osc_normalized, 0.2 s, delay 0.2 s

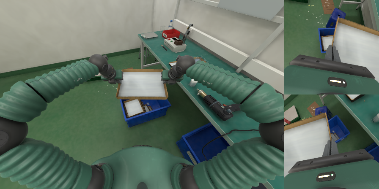R 568 -155 882, 51 7 -86, 0 -100 -9, 3. L 570 154 881, 49 -8 -87, 0 -100 9, 3. Base. Head 0 52. Camera 108 0 1335, 61 0 -79, 0 -100 0

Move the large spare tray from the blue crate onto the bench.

[-0.003, -0.011, 0.000, 0.000, 0.000, 0.000, 1.00, -0.003, -0.011, 0.004, 0.000, 0.000, 0.000, 1.00, -0.128, -0.112, -0.146, 0.000, 0.000]
